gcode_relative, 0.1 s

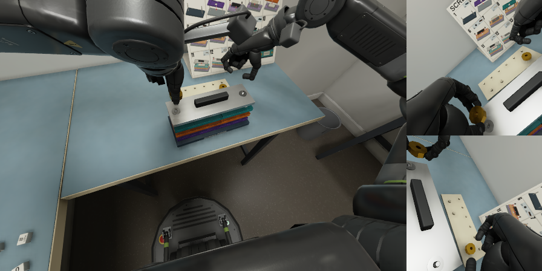R 521 -209 120, 0 0 -100, 66 75 0, 19, tips 17 23 107, 17 71 108, 6 43 74, -10 41 66, -22 39 59. L 432 -10 160, 1 0 -100, -100 -3 -1, 23, tips 14 -28 124, 24 -66 126, 6 -65 125, -10 -42 56, -22 -42 51. Base. Camera 179 -18 400, 47 -13 -87, -20 -98 4

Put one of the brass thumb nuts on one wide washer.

T2 G91 G1 X-1.2 Y0.4 Z0.8 A0.0 B0.0 C0.0 S7.6
